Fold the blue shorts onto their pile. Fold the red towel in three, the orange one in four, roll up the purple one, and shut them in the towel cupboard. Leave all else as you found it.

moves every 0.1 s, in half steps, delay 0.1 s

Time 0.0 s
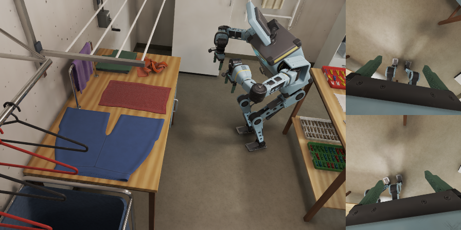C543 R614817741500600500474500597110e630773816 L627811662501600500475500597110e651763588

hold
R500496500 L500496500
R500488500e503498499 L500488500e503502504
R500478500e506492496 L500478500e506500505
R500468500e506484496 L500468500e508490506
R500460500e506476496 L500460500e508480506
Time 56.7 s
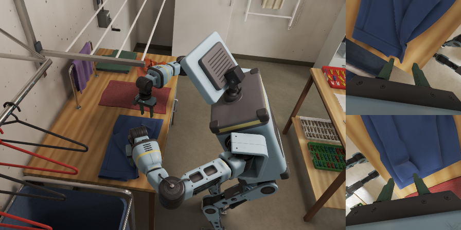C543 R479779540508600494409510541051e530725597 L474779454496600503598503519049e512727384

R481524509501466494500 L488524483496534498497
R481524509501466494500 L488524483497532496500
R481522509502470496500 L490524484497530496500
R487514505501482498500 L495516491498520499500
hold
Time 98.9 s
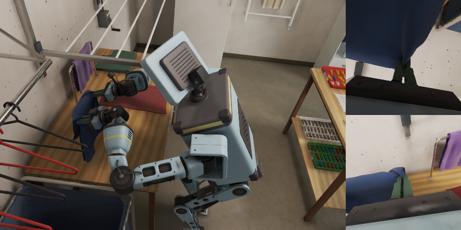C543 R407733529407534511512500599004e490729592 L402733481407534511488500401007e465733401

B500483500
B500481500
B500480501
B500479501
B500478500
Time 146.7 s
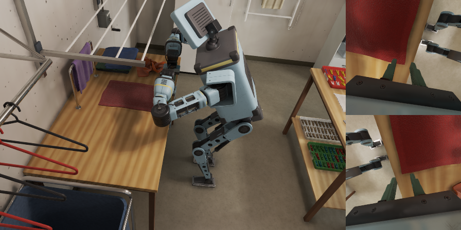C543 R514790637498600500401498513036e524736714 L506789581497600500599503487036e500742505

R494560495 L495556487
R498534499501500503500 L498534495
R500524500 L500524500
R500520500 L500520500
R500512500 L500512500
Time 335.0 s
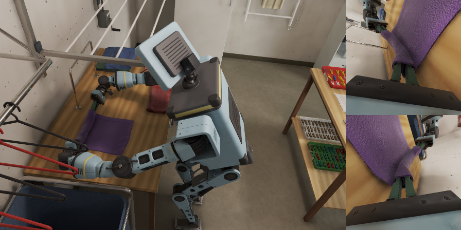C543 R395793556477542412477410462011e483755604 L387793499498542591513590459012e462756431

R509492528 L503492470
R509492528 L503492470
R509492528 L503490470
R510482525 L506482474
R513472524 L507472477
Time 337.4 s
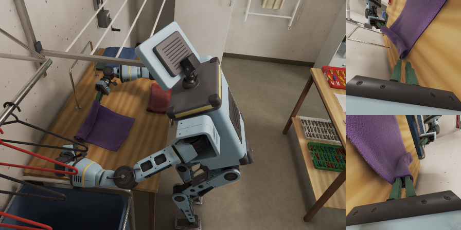C543 R400786568477546414477412459011e489753616 L389784485498542591513590459012e465754417

R496532494518498495500
R496532494517498497500
R497530492517498497500
R497530492518498495500
R497528496515498496500
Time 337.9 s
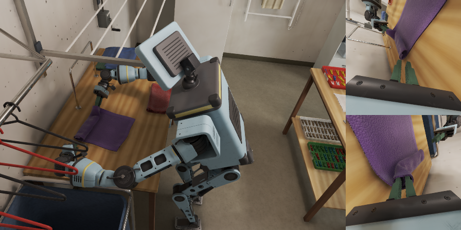C543 R399794566481560422475420445011e486752612 L389784485498542591513590459012e465754417

R500518509510498498500
R505504522
R508498530e507492519
R508494530 Le501492494
R508476526497500501500
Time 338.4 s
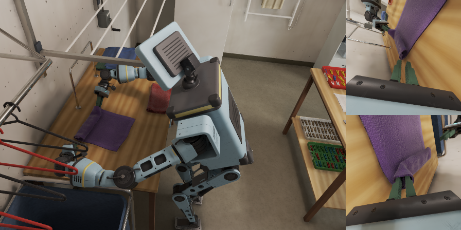C543 R400797570483564425474424440012e485750612 L389784485498542591513590459012e465754417

R509456522
R511448523496500500500
R512452521496500500500
R507472512
hold
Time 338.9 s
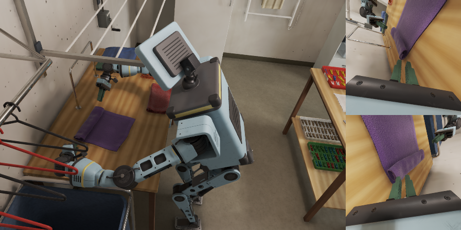C543 R402786577482562424474422443012e489747619 L389784485498542591513590459012e465753416

hold
hold
R500500500
R496496498505502503505 L498496510493498506504
R492488494517506510500 L493488525482498516500
R489482490524508514504 L489482537476498522505
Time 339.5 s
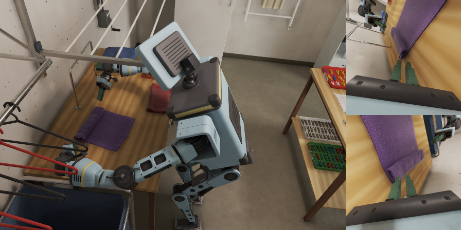C543 R402786576481563425475423442017e489746620 L389784486497544590512589457016e465753416

R489480490529508514500 L490480540474498523500
R487484490529508514504e504472515 L488484539471498524504
R487486490529508514500e503470512 L488484539473498525500
R487488490529508514505e501474507 L488486541474496523505
R486488491528508515500e497474505 L488488541474496523500
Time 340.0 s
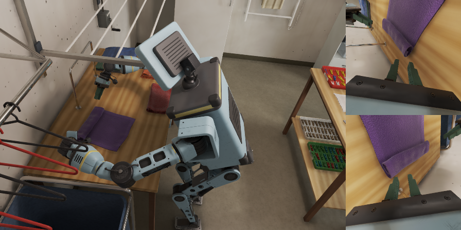C543 R398781574468577444479437425025e491740624 L386779496484562577495577436025e463746416

R488492492527508513504 L488490539474498523504
R488496492527510513500 L489494537472498522500
R490496493522508510500 L490494531478498518500
R495498496511502505500
hold
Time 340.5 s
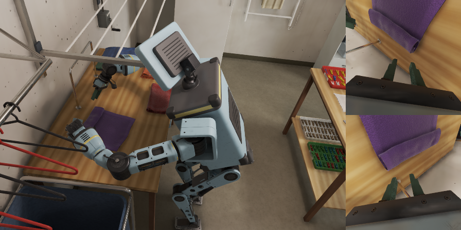C543 R395779572454583467480454413034e489734624 L384777506468574560482557420034e459738421

L499502497500500500500
hold
R498500499507502503505 L498500510493500506504
R493502497518506509500 L493502525484498515500
R488504492527508513505 L489502537476498522508
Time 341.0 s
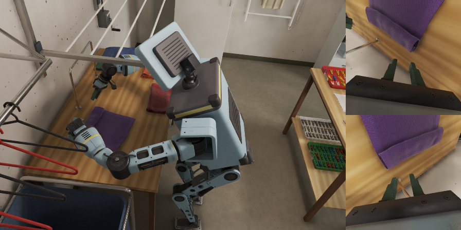C543 R395779571453583470480457412037e489734624 L383777507466574558481555418035e458738422

R488506492529510514500 L488504539473498525500e488474541
R488508492529510514505 L487506538473498525505e487474547
R486510491529508514500 L488508539474498523500
R486514491529508514504 L489512537474498523504
R486512491528508515500 L487512536473496525500
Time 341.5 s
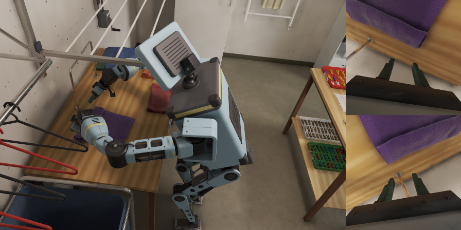C543 R392780569442581495478478405047e485732619 L380779517449577539474529408048e455732434

R488514492528508515505 L487514538473496525504
R488516492529508514500 L488516539471498524500
R493512492522506510500 L493512530478498518500
R497506496511504505500 L496504514
R500502500 L499500502
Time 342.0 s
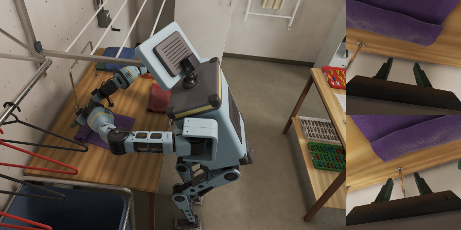C543 R389784567432571518473499404056e480733611 L377783527432571520472501404056e454732450

hold
hold
R500500500
R497504501 L497504501
R488522503 L489522504
R478542505 L479542508
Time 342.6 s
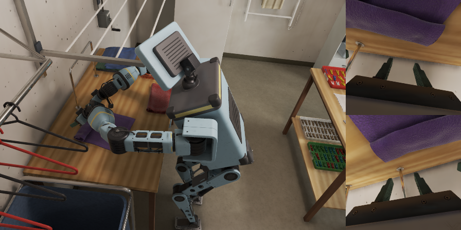C543 R388784567432571520472500404056e480733610 L377783527432571519473500404056e454732451

R472552507500498500500 L473552510
R472550507 L474550508
R485542504 L488540503
R497530501 L498532499
R505526498 L503526499
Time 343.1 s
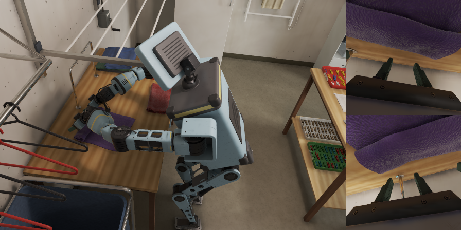C543 R382796568432571519473500404056e478740605 L372795529432571519473500404056e457739459

R505524498 L504526500
R510514498 L512514499
R518502495 L519502493
R525494494 L524494491
R528492491e506490516 L527492490
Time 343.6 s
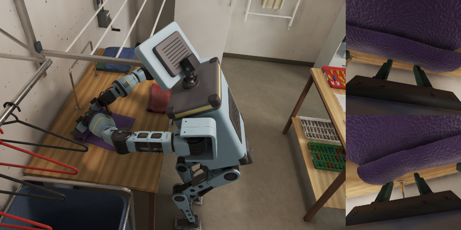C543 R385801567432571519473500404056e479742606 L374800528432571519473500404056e457742458

R529492494 L529492494
R529492494 L528490493e495486473
R528494491 L528492493
R528492491 L528492491
R528492493 L528492491
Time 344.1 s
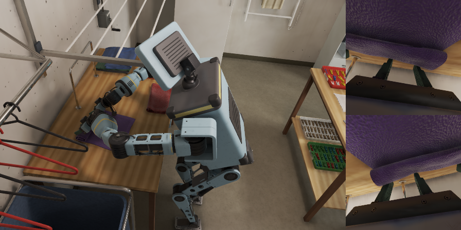C543 R393799565432571519473500404056e481740610 L382797526432570519473500404056e455739450

R526492492 L526490492
R517494497 L517494497
hold
hold
hold
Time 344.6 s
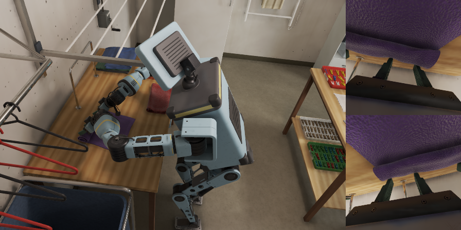C543 R398797564432571519473500404056e482740613 L387796524432570519473500404056e455738445

R513502495 L515502496
R527502490 L528502493
R534502489 L533502491
R533502491 L533502491
R530502492 L531502490
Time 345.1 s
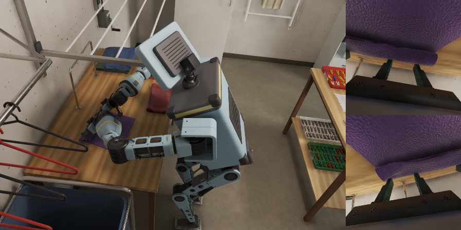C543 R403797562432571519473500404056e483740614 L392796523432570519473500404056e455738442

R530502492 L531502490
R533502491 L531502490
R533502491 L533502491
R531502490 L533500491
R531502490500502500500 L533502491
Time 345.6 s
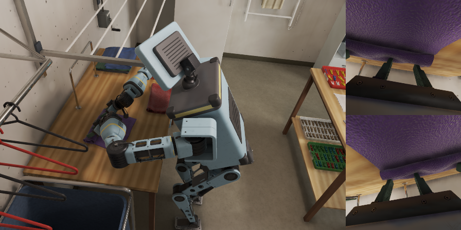C543 R412798560432571519473500404056e485742616 L400796520432571519473500404056e456739437

R533500491 L533502491
R530498492 L530498492
R520482494e498486504 L522482495e498482490
R511466496 L510466498
R505454498 L505454498
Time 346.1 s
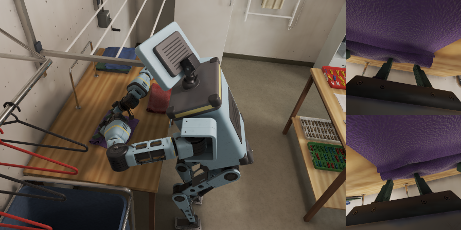C543 R419796557432571519472500404056e486741617 L408795518432571519473500404056e456738433

R503458499 L500456500
R477464507 L475464506
R456474513 L456476513
R464486510 L464486510
R486496502
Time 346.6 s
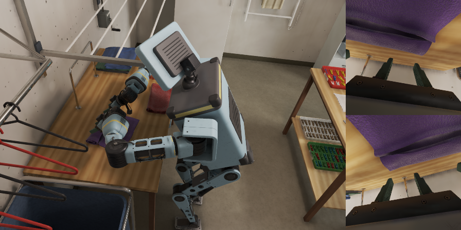C543 R415786559432571519472500404056e485736618 L404785519432571519473500404056e455732434

hold
L502500501
L502500496
L519498469
L538494438
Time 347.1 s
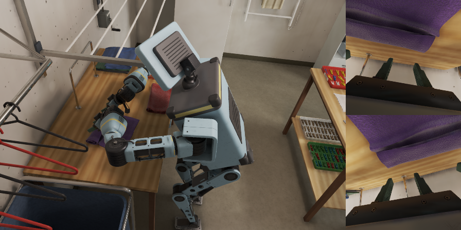C543 R414786559432571519472500404056e484736617 L403784520432571519473500404056e455732434

L546490420
R500498500 L546490420501500498500
L547492423
L547492423
L546492422
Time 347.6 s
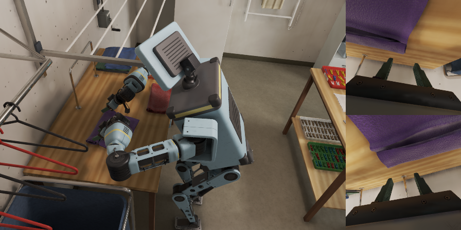C543 R413785559432571519472500404056e484736618 L414782500432571520473500404056e461730413

L543492427
L528496456
hold
hold
hold
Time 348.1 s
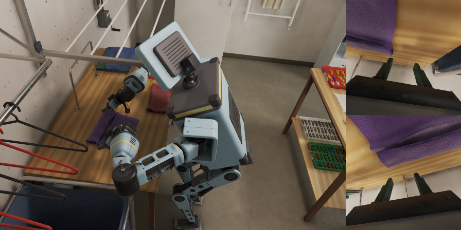C543 R414785559432571519472500404056e484736618 L423780486432571520473500404056e468729399

R504498506490510498500 L493498501508490493500e496490505
R506496512480520495500 L488496503515478487500
R505496513476526495500 L487496505518472484500
R505496513478526496497 L488496503517472484500
R504496511478526494500 L488496501516470485500
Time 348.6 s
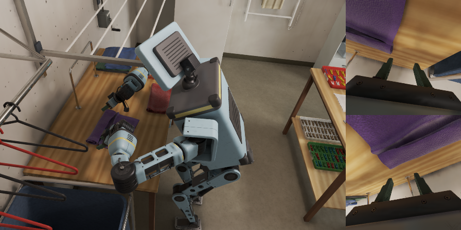C543 R414785561436575519460489409056e485737619 L421780487436575517486511402056e467728401

R503496508478528494500 L492496503518470486497
R504496506478528496500 L492498503518470486500
R504494506478528496500 L490496502516470485500
R503494508478528494500 L492496503516470485500
R503496508478528494500 L492496503516470485500
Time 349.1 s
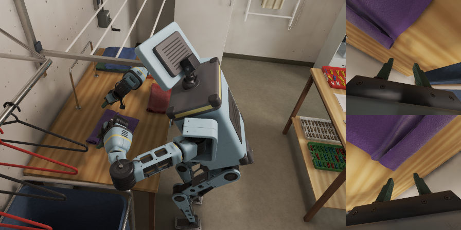C543 R415784563444581518438474426053e486738619 L418779487443581512516525405053e465730405

R504498506480528495500 L493498501516470485500
R503496508480528495500 L493498501515470487500
R502494505480528495500 L495496502515470487500
R502496505480530495497e500498500 L495496502515468487500
R502498505482530496500 L493498501515468487500
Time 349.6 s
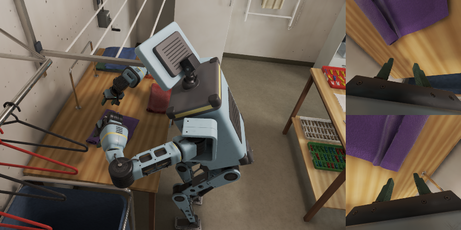C543 R416782565453587515420465451053e487740620 L416778488451587509546534418053e463731408

R501496507482530496500 L493498501515468487497
R504496506481530493500 L494498504512468488497
R502496505481532493500 L495496502512466488500
R502498505483532494500 L493498501512466488500
R503496504482530496500 L493498501512468488500e495498511
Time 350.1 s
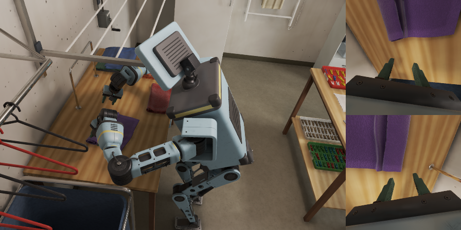C543 R417781567462592512408464483050e487741619 L415777488460591506572536441050e462732412

R502496505483530494500 L495498502512468488500
R503498508485532495500 L495498502512466488500
R502498505485532495500 L495498502512466488500
R502496505483532494497 L495498502512466488500
R502496505484532492500 L495498502512466488500
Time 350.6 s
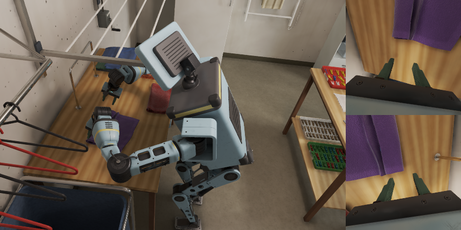C543 R417781569469595508407468516050e487743619 L413777489469595506590532471050e460733415

R502498505486532493500 L495498502510466487497
R502498505486534493500 L496500500510466489500
R503500504486530493500 L496500500509468491500
R501500503491518496500 L496500500505480494500
hold
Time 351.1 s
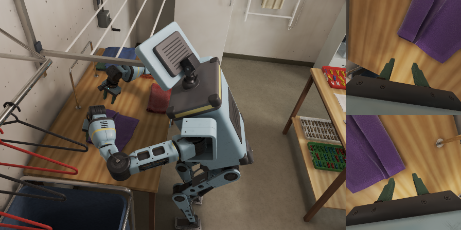C543 R418780570477597502415479548047e487744618 L412776489477597506597523504047e459735418

hold
R500498500500500500500 L500498500500500500500
hold
L500500500
hold
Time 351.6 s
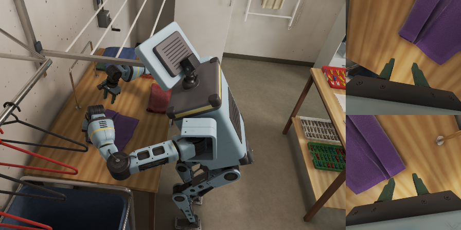C543 R418780570478597501416480551047e487744618 L411776489478597506597521507047e459735418

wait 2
R501500503495514497500 L499500502504484495500
R501500503489528495500 L497498501509470491500e497498505
R502500505486534493500 L495500502510464487500
R502500505486534491500 L495500502510464487500
R502498505486534491500 L496500503508464488500
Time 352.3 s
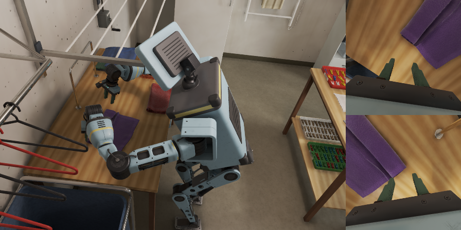C543 R418780571480598498425486565047e487745618 L411776489483598508596515526047e459735419

R503498504486534491497e500498500 L496500500508464488500
R502500505486534491500 L496500500508464488500
R500500504487534490500 L496500500508466488500
R502500505487534490500 L496502503506466487500
R503498504489534490500 L495502502506464487497
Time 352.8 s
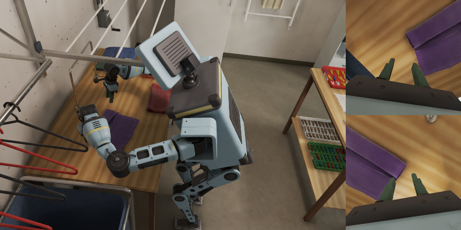C543 R419780572487599491450501586044e488746618 L410776490491599511582501557047e458736422

R502502505489534490500 L496502500506464487500
R501502503489534490500 L496500500506464487500
R502500505489534490500 L495500502506464487500
R502500505489534490500 L495502502506466487500e497498505
R502502505488534488500 L496504500506466487500
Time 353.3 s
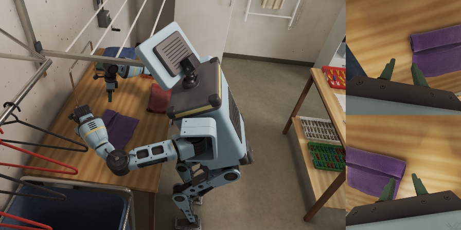C543 R419780573492598484481514597044e488748617 L408776490499599514558489581044e458737425

R503502504488534488497 L496502500504464486500
R500500504490534489500 L496502503505464485500
R502500505491534487500 L496502503504464486497
R503502504491534487500 L496504500504464486500
R503502504491534487500 L496504500504466486500
